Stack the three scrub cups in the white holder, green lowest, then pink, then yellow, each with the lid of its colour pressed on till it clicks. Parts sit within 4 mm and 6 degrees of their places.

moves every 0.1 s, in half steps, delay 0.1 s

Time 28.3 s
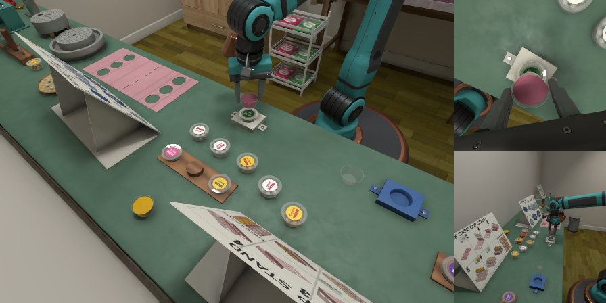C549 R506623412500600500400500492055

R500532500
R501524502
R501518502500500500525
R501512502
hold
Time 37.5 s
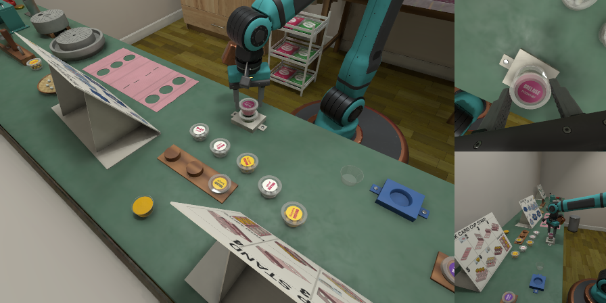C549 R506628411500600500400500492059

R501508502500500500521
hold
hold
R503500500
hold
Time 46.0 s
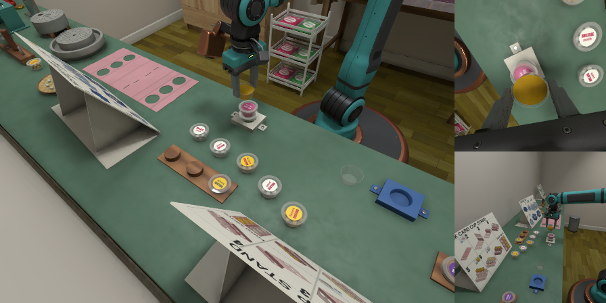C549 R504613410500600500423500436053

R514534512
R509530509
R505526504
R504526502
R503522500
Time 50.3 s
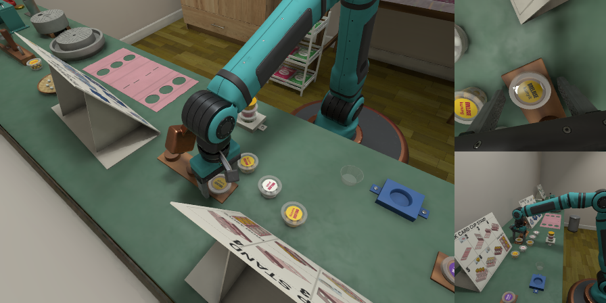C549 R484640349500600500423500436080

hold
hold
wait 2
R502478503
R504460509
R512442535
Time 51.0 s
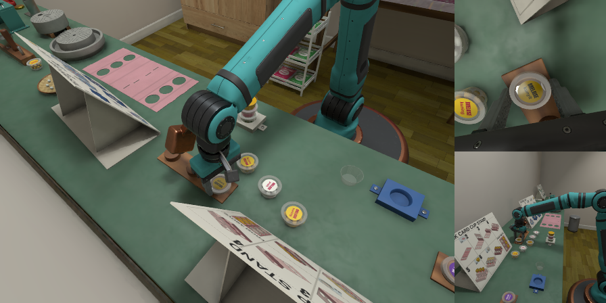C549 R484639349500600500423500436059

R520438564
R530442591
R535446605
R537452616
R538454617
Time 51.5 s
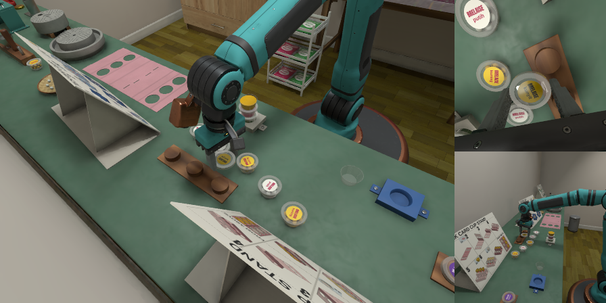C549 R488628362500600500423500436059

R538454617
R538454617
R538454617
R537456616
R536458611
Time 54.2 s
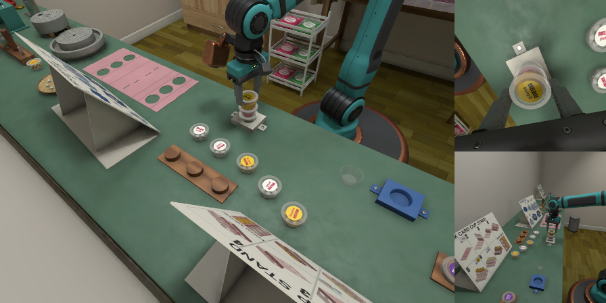C549 R506621412500600500423500436059

R501512502
R501510502
R501508502
hold
R501500502
R501494502
R501488502
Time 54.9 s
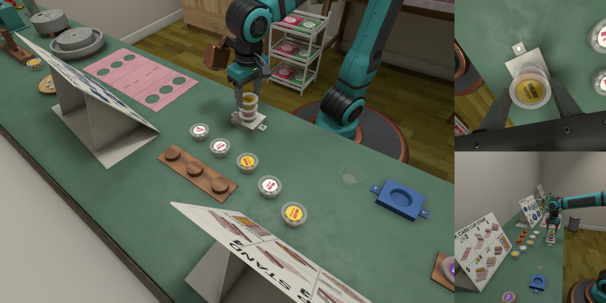C549 R506623411500600500423500436059

R501482502
R503484500
hold
hold
hold
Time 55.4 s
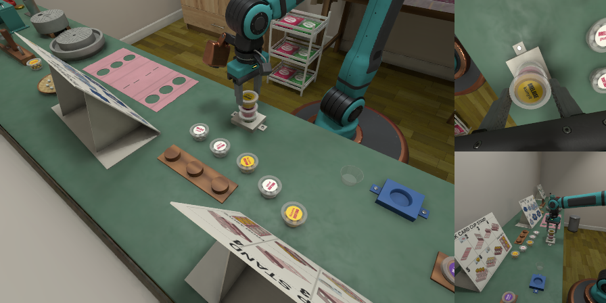C549 R506621411500600500423500436059

R501502502
R501508502
R501510502
R501510502500500500522
hold
hold
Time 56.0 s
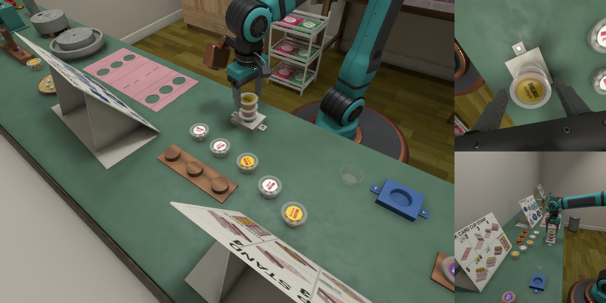C549 R506623411500600500423500436071

hold
R503498500
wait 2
R501480502500500500511
R503460500500500500522
R505432497
R510412490498500501508
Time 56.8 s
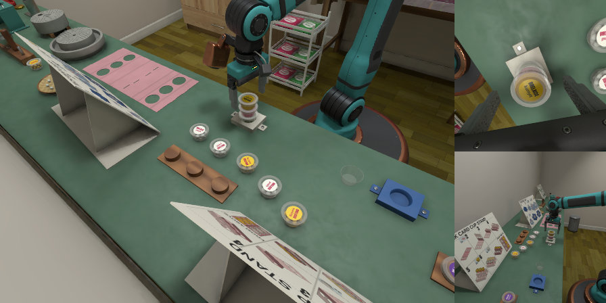C549 R506621412500600500423501436103

R516404481
R524406476
R525422473
R521442478
R512466486
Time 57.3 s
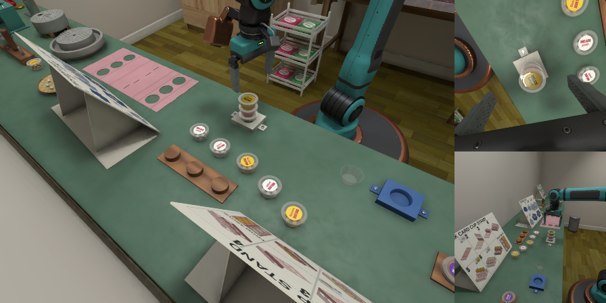C549 R509602408500600500423500436110

hold
hold
R503496500
hold
hold
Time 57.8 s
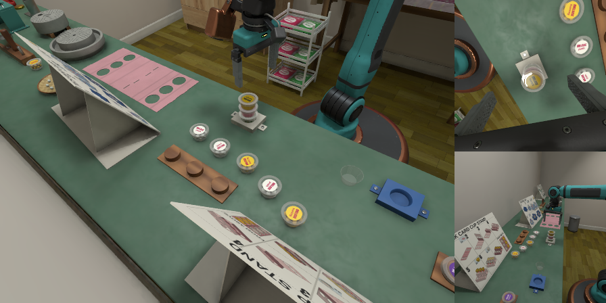C549 R511598406500600500423500436110

hold
hold
hold
hold
hold
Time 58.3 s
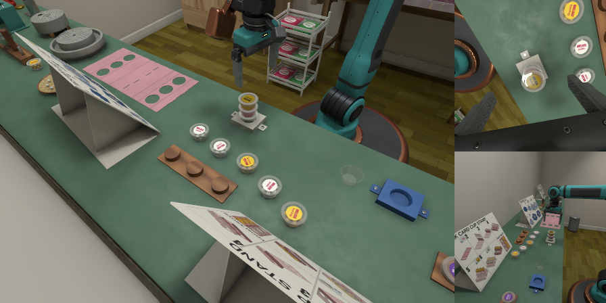C549 R511598406500600500423500436110

hold
hold
hold
hold
hold
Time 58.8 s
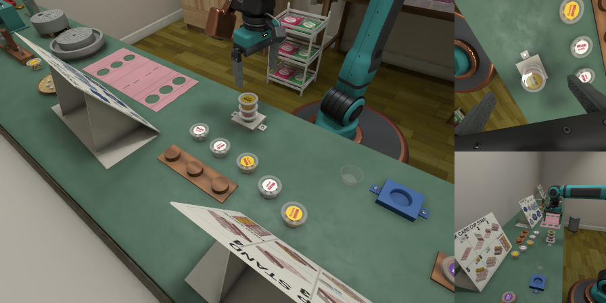C549 R511598406500600500423500436110

done
